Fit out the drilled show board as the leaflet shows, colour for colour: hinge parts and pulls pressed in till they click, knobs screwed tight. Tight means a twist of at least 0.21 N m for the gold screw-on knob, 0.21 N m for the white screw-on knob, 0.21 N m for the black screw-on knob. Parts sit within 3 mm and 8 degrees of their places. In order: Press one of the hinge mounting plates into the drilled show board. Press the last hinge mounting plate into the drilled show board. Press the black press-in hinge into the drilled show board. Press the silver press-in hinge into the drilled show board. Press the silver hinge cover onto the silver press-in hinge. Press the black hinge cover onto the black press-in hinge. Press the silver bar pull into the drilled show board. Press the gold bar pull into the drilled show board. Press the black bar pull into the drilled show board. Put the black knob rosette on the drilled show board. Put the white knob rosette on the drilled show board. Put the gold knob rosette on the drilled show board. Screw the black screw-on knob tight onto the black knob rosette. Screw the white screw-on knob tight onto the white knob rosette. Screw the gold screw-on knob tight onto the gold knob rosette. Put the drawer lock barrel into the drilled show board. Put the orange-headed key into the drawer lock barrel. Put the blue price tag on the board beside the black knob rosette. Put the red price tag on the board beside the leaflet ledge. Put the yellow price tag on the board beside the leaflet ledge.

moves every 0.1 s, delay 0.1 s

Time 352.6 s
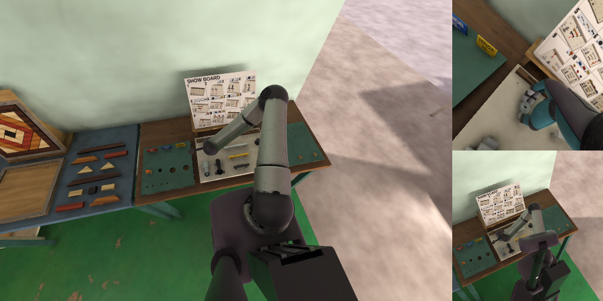C562 R477711367503600501475500597027t516526624i524568625m506568625r490543556l479541551e545595350 E488560

Rt499495500r500499504l500499503
Ri500501500m500501500r500497504l501499505
R500498499r500497504
R500497499r500499504l500499504
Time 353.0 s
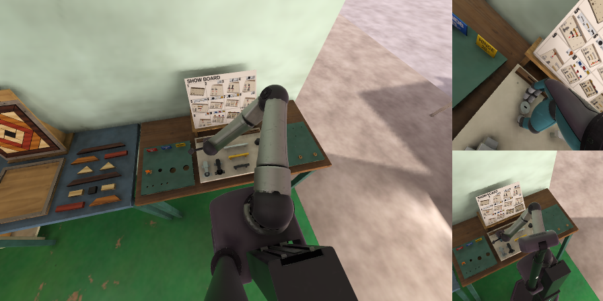C562 R477711366504600501475500597039t515520624i524574625m506574626r490541561l479540556e545595350 E488560

R500490499r500501503
R501479499r500500502
R497469498r500500502e502475493
R490465495e497473492
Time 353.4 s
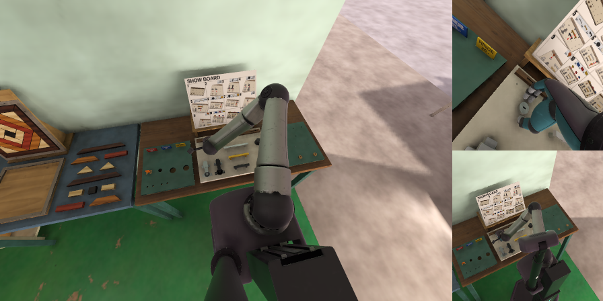C562 R477707366503600501475500597039t515520624i524574625m506573626r490540565l478539559e546590348 E488560

R477469490e486480495
R463479484e472491499
R449488479499501501500e460504503
R440495476
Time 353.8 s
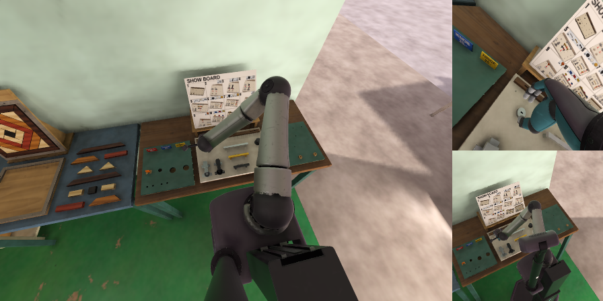C562 R469698363503600501475500597039t515520624i524574625m506573626r490540566l478539559e539586348 E488560

R435498473
R433499472500501501500e440517499
R433499471e441519496
R433499472500501501500e441520492
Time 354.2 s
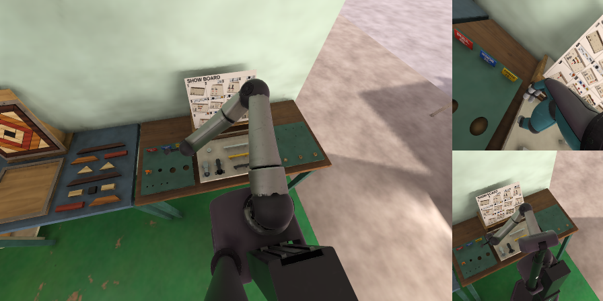C562 R448697355503600500476501597039t515520624i524574625m506573626r490540566l478539559e521591348 E488560

R433500472500501501500e440521488
R432499472e440520484
R432499471500501501500e442520481
R432499471500501501500e443520477
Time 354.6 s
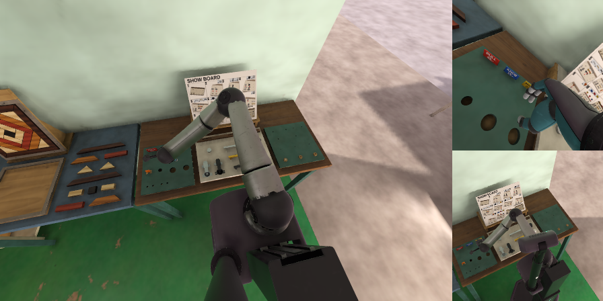C562 R426697347502600500477500597039t515520624i524574625m506573626r490540566l478539559e502597343 E488560

R433499471500501501500e444520473
R433500472500501502500e444522469
R437505474e449525468
R445514476
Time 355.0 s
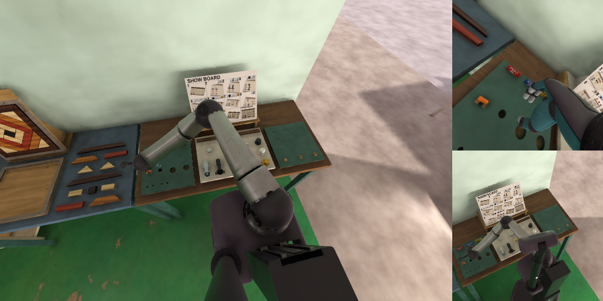C562 R405697338501600500478501598039t515520624i524574625m506573626r490540566l478539559e485604334 E488560

R458521481
R472522487
R484518492
hold
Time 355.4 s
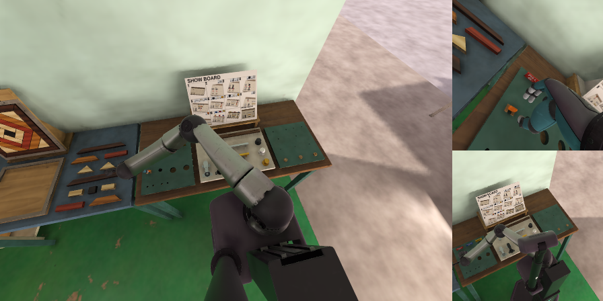C562 R391704332501600499479501598039t515520624i524574625m506573626r490540566l478539559e475611327 E488560

hold
R500501499
hold
hold
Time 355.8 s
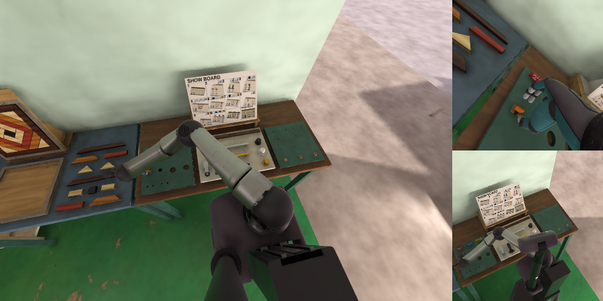C562 R390706332500600500479500598039t515520624i524574625m506573626r490540566l478539559e474613326 E488560

hold
R501505499501501500500t500505500i500495500m500495500
R501512499
R501516499i500495500m500494500
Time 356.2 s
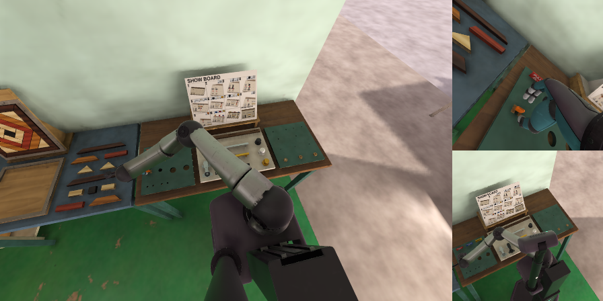C562 R389707332500600500479500598032t515523624i524570625m506570626r490540566l478539559e474614325 E488560

R501515499t500504500i500495500m500494500
R501511500t500503500i500495500m500494500
R501506500t500503500i500495500m500494500
Rt500504500i500495500m500494500
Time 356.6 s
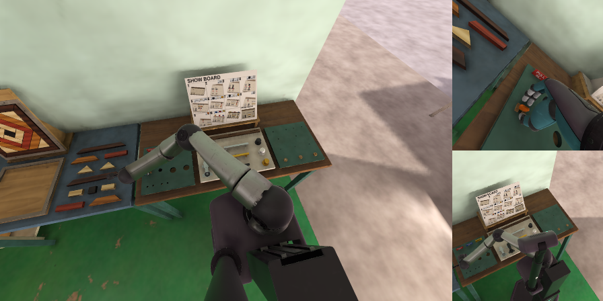C562 R389712332500600500480500598022t515527624i524564625m506563626r490540566l478539559e473616324 E488560

Rt500504500i500495500m500494500
Rt500504500i500495500m500494500
Rt500504500i500495500m500494500
Rt500504500i500495500m500494499
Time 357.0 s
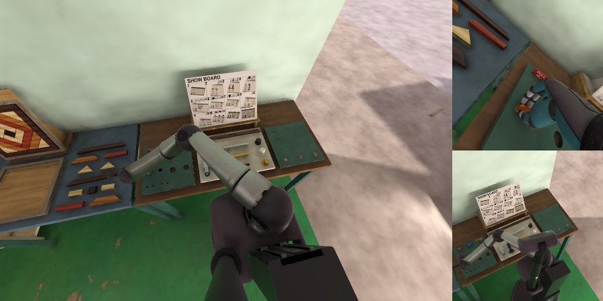C562 R389712332500600500479500598011t515531624i524559625m506556626r490540566l478539559e473617324 E488560

Rt500504500i500495500m500495499
Rt500504500i500495500
Rt500505500i500495500m500498500
Rt500502499i499498499
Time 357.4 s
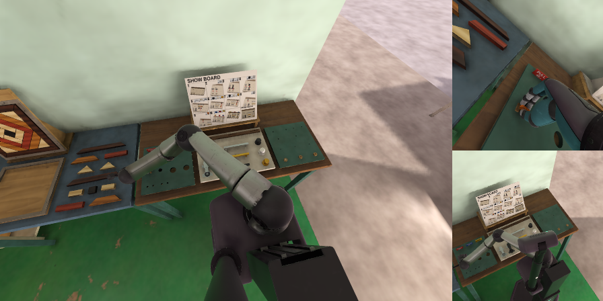C562 R389712332500600500479500598003t515535625i524553626m506552625r490540566l478539559e473617324 E488560

Rt500508497i498496498m500496498r500500498l501500499
Rt501515495i498494497m499493496r500500497l501501497
Rt502517494i498493497m499492495
R502498499i499492497m499492495r500500497
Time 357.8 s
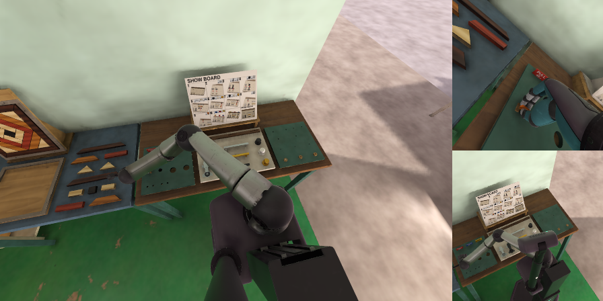C562 R389712332500600500479500598000t515537624i523553625m506551625r490540564l479540557e473617324 E488560

R502495499m500491496r500500497l500500498
R502484499l500500498
R502473499t501516495r500500497l500500498
R504463500m498491495r500500497l500501498
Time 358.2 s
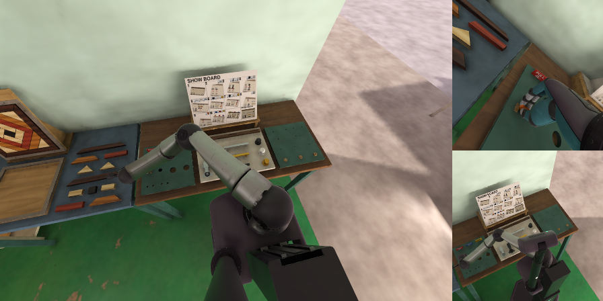C562 R390708332500600500479500598000t516536624i524552625m507551625r490540561l479540554e474614325 E488560

R508460502
R514461505t501516494r500501497l500501498
R523465508e521475517
R535473513e530477523
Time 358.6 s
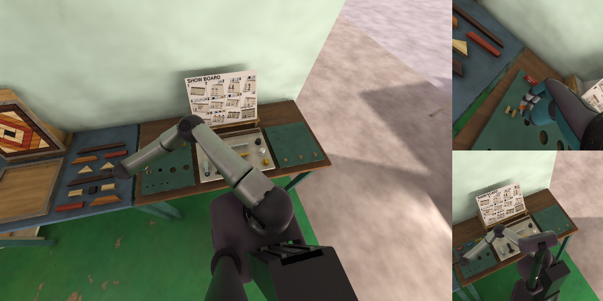C562 R393696333500600501479499598000t515537624i524552625m505551625r490541557l478541552e478605329 E488560

R546481517501500500500e537478526
R556489521r499501499l500501499e542479527
R562494523501500500500e548479527
R566498524501500500500e550481525
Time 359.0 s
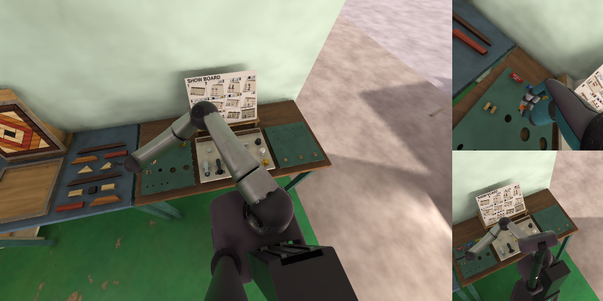C562 R409692340500600502479498598000t515537624i524552625m505551625r490542556l478542551e491598338 E488560

R568499525501500500500r500502499e554480523
R569499525e555482520
R569499525501500500500e557482517
R569499525501500500500e557483513
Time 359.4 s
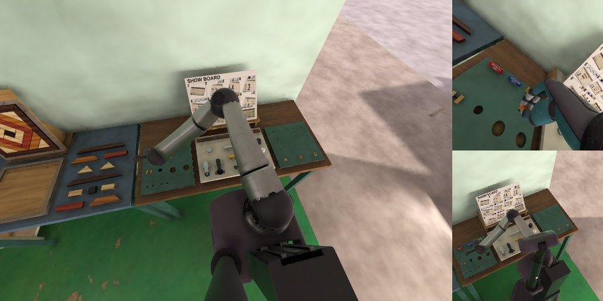C562 R430692348499600503479497598000t515537624i524552625m505551625r490543555l478542551e508592345 E488560

R569500525501500500500e558483510
R569499525501500500500e558483506
R568500525501500500500e558484503
R568504524501500500500e558487501
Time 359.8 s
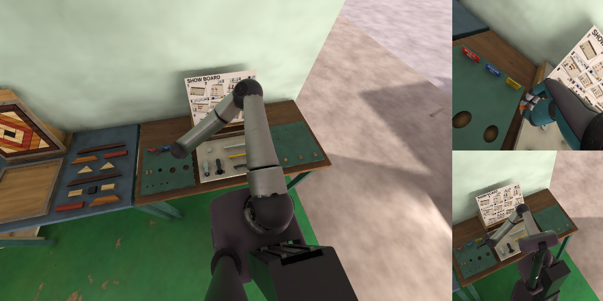C562 R451692357499600504479496598000t515537624i524552625m505551625r490543555l478542551e527586347 E488560

R566508524501500500500e554492499
R560516521e547500499
R551521518e539507500
R538522513
